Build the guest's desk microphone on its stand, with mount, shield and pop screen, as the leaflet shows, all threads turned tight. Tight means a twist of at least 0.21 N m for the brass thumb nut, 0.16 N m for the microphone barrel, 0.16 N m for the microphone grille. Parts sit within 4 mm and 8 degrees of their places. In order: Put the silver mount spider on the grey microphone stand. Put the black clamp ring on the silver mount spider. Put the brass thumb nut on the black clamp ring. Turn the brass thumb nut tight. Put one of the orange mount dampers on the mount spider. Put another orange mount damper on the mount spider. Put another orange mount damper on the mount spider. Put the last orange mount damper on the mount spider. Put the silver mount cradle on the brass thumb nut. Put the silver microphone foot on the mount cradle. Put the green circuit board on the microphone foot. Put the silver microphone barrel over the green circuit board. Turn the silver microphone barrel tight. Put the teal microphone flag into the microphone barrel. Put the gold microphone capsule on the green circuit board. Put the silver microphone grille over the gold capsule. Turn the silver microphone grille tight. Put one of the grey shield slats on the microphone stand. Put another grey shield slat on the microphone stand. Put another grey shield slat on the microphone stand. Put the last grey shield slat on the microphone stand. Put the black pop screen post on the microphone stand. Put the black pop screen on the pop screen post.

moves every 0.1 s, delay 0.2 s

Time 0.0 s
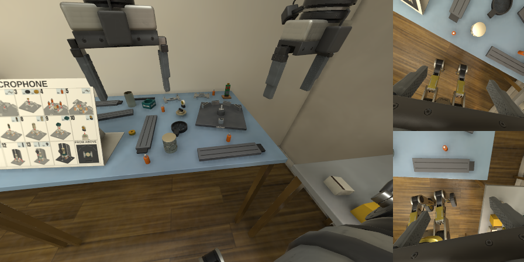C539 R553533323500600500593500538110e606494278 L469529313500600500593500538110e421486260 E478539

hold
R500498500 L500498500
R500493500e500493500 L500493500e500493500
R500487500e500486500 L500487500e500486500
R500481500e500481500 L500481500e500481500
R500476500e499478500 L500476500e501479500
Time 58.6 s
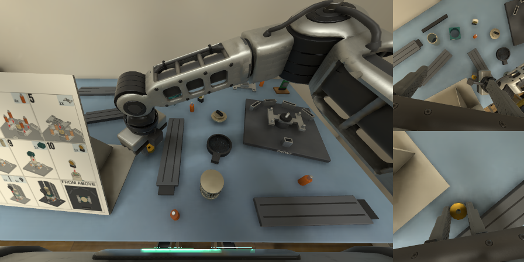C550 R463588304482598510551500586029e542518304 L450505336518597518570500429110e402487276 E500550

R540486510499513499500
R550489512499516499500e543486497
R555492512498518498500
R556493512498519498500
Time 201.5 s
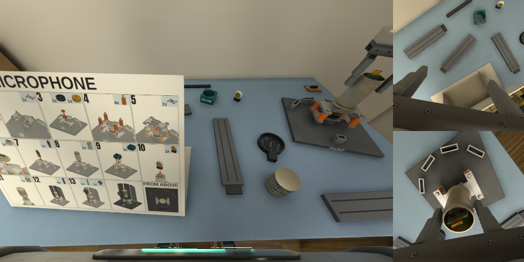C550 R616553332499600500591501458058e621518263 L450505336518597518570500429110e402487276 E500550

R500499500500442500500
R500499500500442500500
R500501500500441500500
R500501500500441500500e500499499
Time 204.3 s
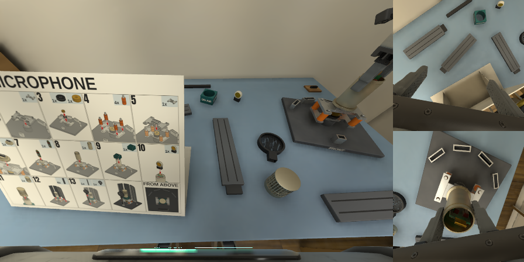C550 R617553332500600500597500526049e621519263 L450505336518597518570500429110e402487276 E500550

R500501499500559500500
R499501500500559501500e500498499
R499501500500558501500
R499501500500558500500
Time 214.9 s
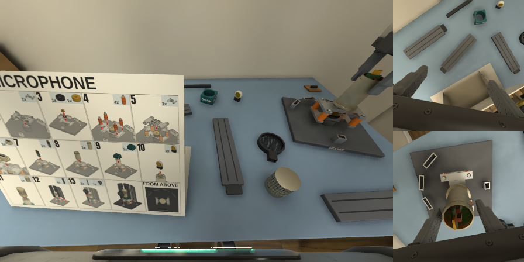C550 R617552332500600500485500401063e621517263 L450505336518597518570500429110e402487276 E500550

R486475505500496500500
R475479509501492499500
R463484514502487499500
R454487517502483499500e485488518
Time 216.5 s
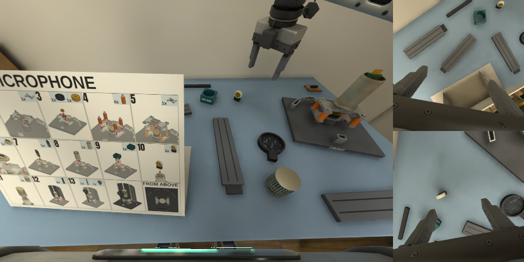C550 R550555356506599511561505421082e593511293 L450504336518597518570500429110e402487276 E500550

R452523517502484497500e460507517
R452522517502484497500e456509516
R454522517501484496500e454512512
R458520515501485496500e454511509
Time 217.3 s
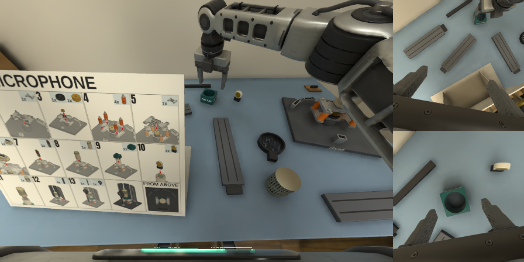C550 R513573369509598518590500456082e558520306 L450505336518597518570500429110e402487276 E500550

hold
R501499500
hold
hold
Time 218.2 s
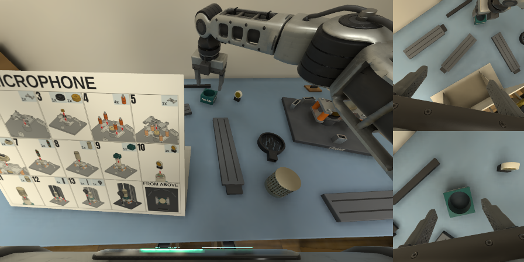C550 R512576370508598519591500458082e555522306 L450504336518597518570500429110e402487276 E500550

R501517501
R501511501
R501506501
R500502501
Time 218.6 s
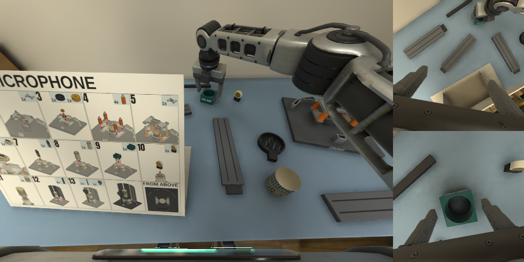C550 R513584371508598519591500459082e555526306 L450504336518597518570500429110e402487276 E500550

hold
hold
R500500500500499500471
hold
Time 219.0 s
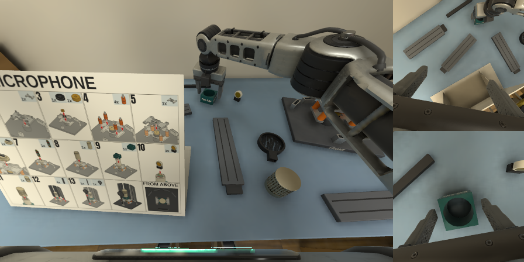C550 R513586371508598519591500459082e555527306 L450504336518597518570500429110e402487276 E500550

hold
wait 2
R500500500500501500495
hold
hold
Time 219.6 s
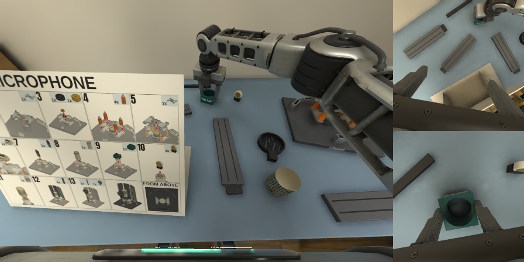C550 R513586371508598519592500460057e555527306 L450504336518597518570500429110e402487276 E500550

R500496500
R500491499
R503483498
R509477497500499500500e512484498
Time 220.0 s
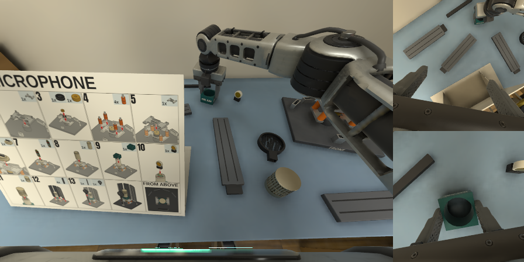C550 R513585371508598519591500459057e555527306 L450504336518597518570500429110e402487276 E500550

R521473493499499500500
R532472489499499500500
R540473485498498500500
R544473484498498500500
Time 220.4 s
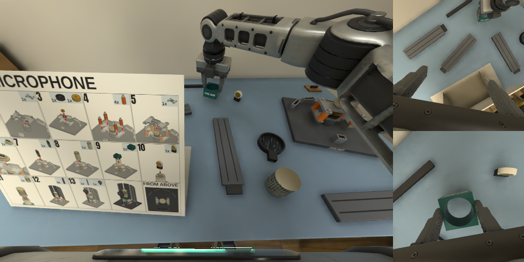C550 R517576370508598519592500460057e561521306 L450505336518597518570500429110e402487276 E500550

R546473484498498500500
R546473483e540486481
R546473483498498500500e537486479
R546473483
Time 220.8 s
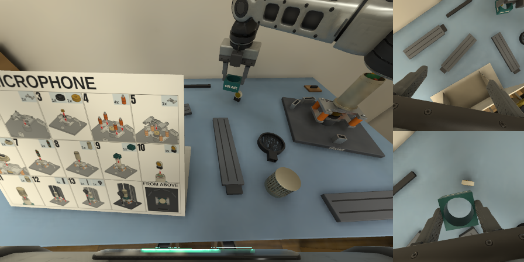C550 R536564363507598517593500463057e580516300 L450505336518597518570500429110e402487276 E500550

R546473484498498500500
R546474483498498500500
R546474483498498501500
R546474483498498500500
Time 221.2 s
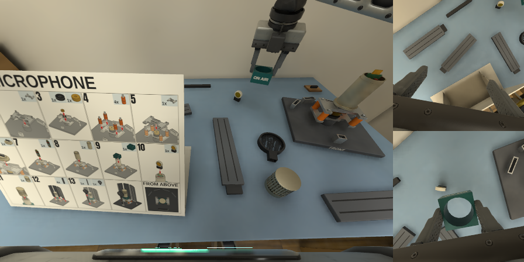C550 R556552356506599516594499465057e596511291 L450504336518597518570500429110e402487276 E500550

R546474484498498500500e520493477
R546474484498498500500
R547475483498498500500
R548479483498498500500
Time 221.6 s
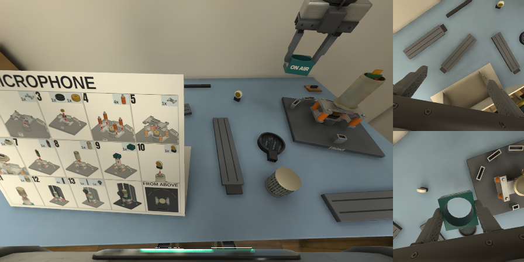C550 R576541348505599514595500468057e607509281 L450504336518597518570500429110e402487276 E500550

R549484482498497500500
R550489482498497500500
R547493483499497501500
R542497485499498501500e510501484
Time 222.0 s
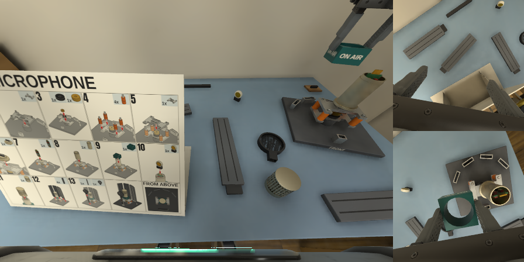C550 R597531341504599511596499472057e613508272 L450504336518597518570500429110e402487276 E500550

R530502489498499500500
R516506494499499499500
R506507498
R502505499
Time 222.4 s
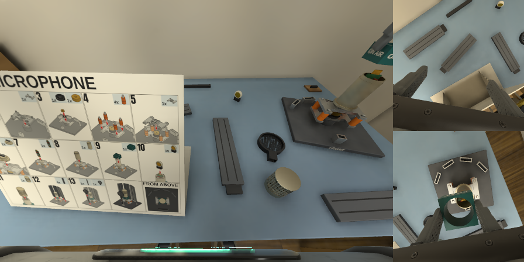C550 R615530334502600509597501475057e618510266 L450504336518597519570500429110e402487276 E500550

hold
hold
hold
R500501501
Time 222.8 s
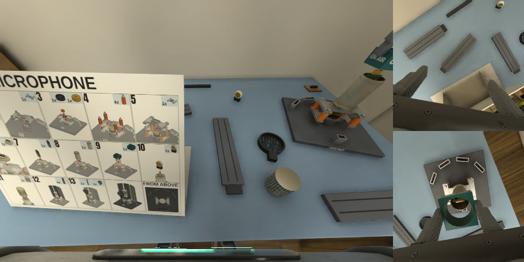C550 R617532333503600509597499476057e619511265 L450505336518597518570500429110e402487276 E500550

R502502501
R502503501
R501504500
R500505500
R500505500
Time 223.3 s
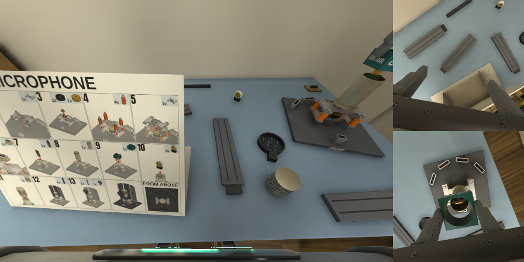C550 R617533334503600509597499476057e619511265 L450505336518597518570500429110e402487276 E500550

R500505500
R500505500
R500506500
R500506500
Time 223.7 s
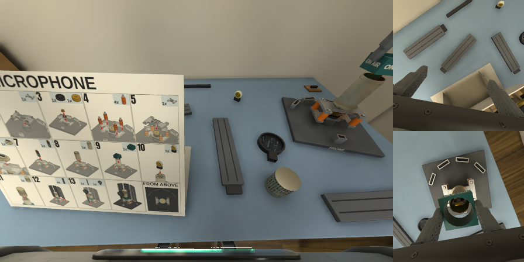C550 R617536334503600509597499476057e619512264 L450505336518597518570500429110e402487276 E500550

R500505500
R500505500
R500505500
R500504500
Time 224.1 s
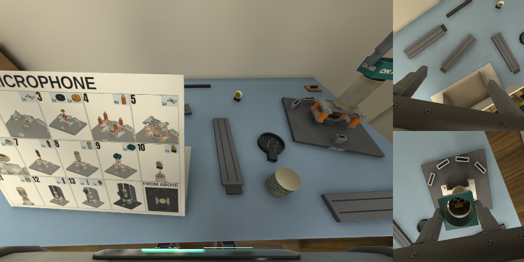C550 R617538334503600509597499476057e620513264 L450505336518597518570500429110e402487276 E500550

R500504500
R500504501
R500503500
R500501499
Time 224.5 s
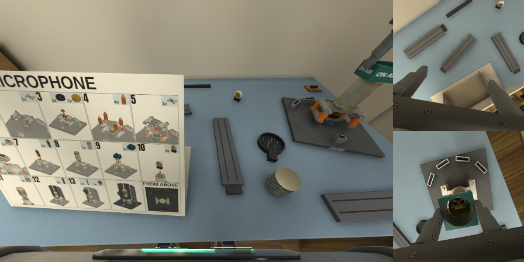C550 R617540334503600509597499476057e620514263 L450505336518597518570500429110e402487276 E500550

R500501498
hold
R499501499
R499502500
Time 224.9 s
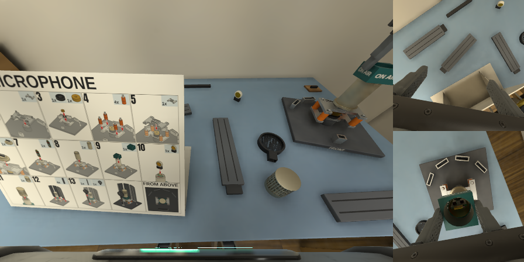C550 R617541333503600509597499476057e621515263 L450505336518597518570500429110e402487276 E500550

R500502500
R500502500501500500500
R500503499503500500500
R500503499505500499500
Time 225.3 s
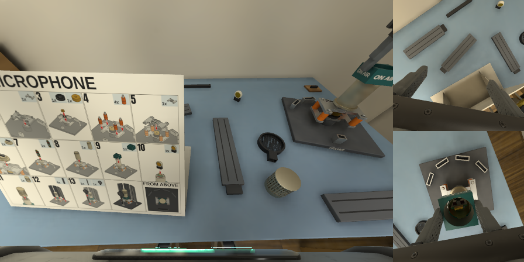C550 R617541333503600509597500476057e621515262 L450505336518597518570500429110e402487276 E500550

R500503499506500498500
R500503499507500498500
R500502500506500499500
hold
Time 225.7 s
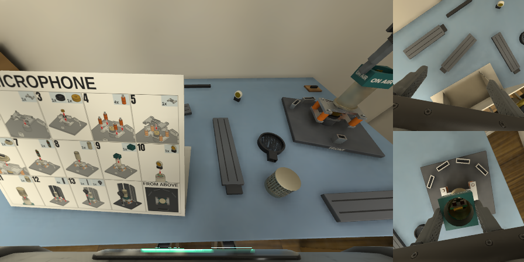C550 R617543333505598517597499476057e623517259 L450505336518597518570500429110e402487276 E500550

hold
R500504500
R500509499
R500516499
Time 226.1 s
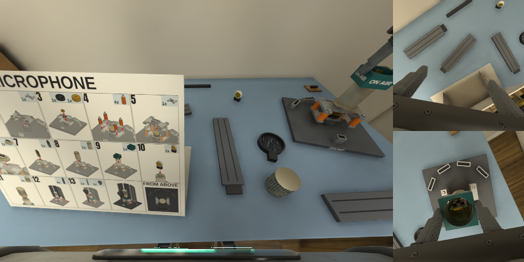C550 R617543333505598521597500476057e624518256 L450505336518597518570500429110e402487276 E500550

R500521500
R500524500
R500524500
R500521500
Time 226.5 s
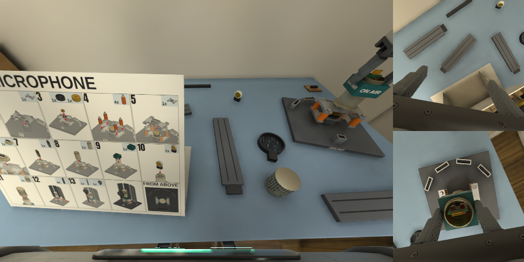C550 R617551333505598521597500476057e625521255 L450505336518597518570500429110e402487276 E500550

R500516500
R500510500
R500505500
R500502500
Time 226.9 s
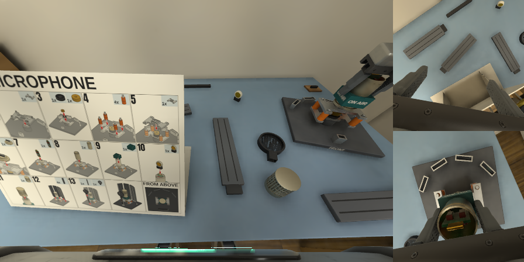C550 R617559333505598521597500476057e626523253 L450505336518597518570500429110e402487276 E500550

hold
hold
R500501500500500500515
hold
hold
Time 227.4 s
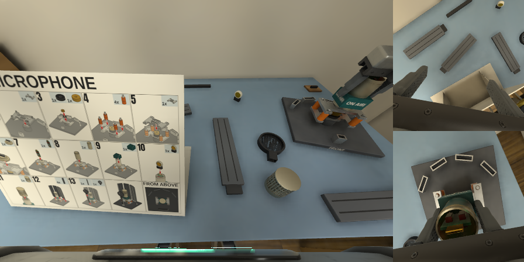C550 R617560333505598521597500476057e626524253 L450505336518597518570500429110e402487276 E500550

hold
R500497500
R500493499
R500488501500498500500
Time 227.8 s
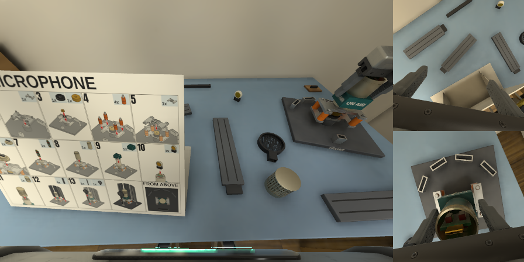C550 R617560333505598521597500476072e626524252 L450505336518597518570500429110e402487276 E500550

R501484506499496500500
R502487517498493499500e492488519
R504495531497487499500
R499502538496483499462
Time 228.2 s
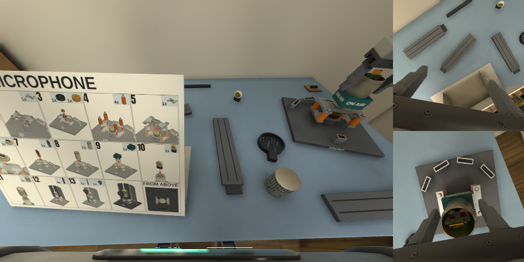C550 R617555335504598520598500480072e625522254 L450505336518597519570500429110e402487276 E500550

R489508537496483498500
R475511530497484498500
R461513520497486499500
R452514514497488499500e485499520
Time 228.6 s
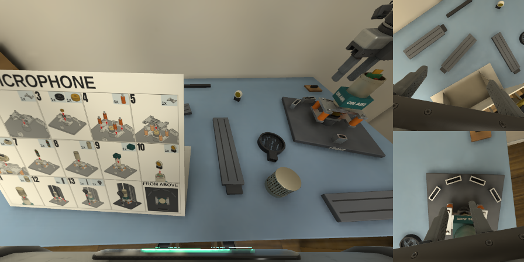C550 R615556350502599515600497504034e618517270 L450504336518597519570500429110e402487276 E500550

R448513511498488499500e485498519
R447513510498488499500e483500520
R447514510497489500500e480501521
R447514511497489500500
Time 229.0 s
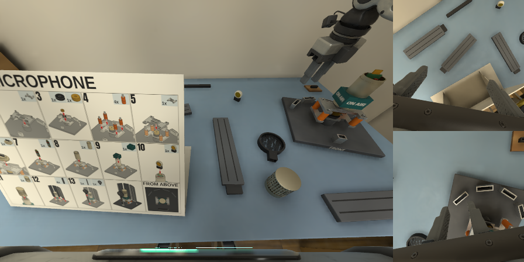C550 R594562356501599511597496523034e610517279 L450504336518597519570500429110e402487276 E500550

R448513512497488500500
R448513514497487500500
R449514515497486499500
R451513516497486499500
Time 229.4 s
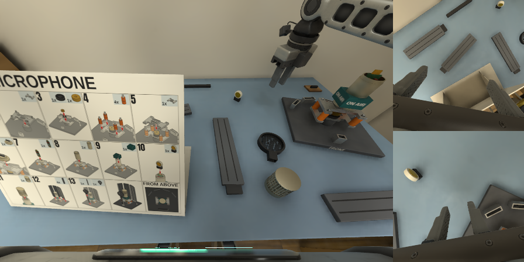C550 R571568361500600506591497540034e600518290 L450505336518597518570500429110e402487276 E500550

R453512516497487500500
R461511513497489500500e459504516
R473508509498492500500
R485504506500495500500
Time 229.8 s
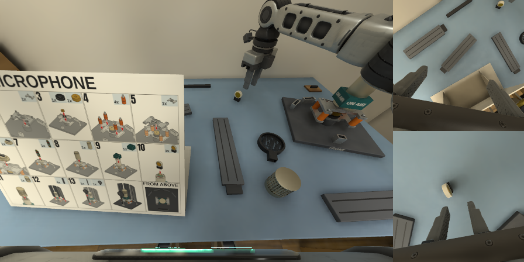C550 R549574368500600501581499558034e582521301 L450505336518597518570500429110e402487276 E500550

hold
hold
hold
R500499500
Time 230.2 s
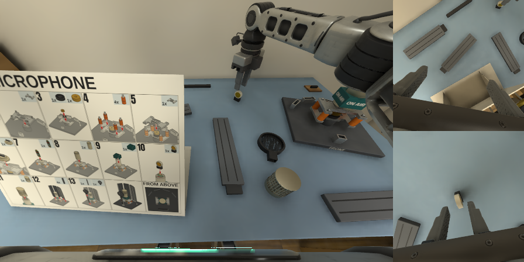C550 R544575370500600500577500563034e572522304 L450505336518597518570500429110e402487276 E500550

hold
R500499500
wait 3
R500504500500497500500
R501509500499493501500
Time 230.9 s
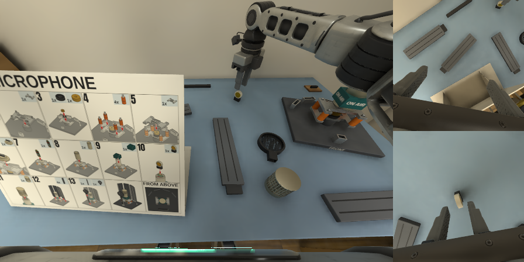C550 R544575370500600500578500563034e573522304 L450505336518597518570500429110e402487276 E500550

R501516500499492501500
R500521500500493500500
R500522500
R501518500
